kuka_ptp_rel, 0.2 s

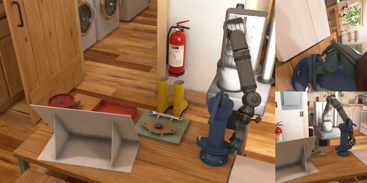R joints 6 30 31 119 75 -37 -94, 510 89 77, 13 -42 -90, 97 25 3, 11, tips 14 23 90, 14 57 92, 6 36 57. Torso joints 565. Base. Camera 1649 198 1035, -77 -36 -53, -41 91 -2

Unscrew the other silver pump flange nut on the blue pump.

PTP_REL {A1 -5.49, A2 7.01, A3 -0.34, A4 -11.77, A5 14.66, A6 -17.12, A7 6.01}
GRIP(10.7)
SET_index({index_x 0.5, index_y -2.4, index_z 0.1})
SET_middle({middle_x 0.0, middle_y -0.2, middle_z 3.0})
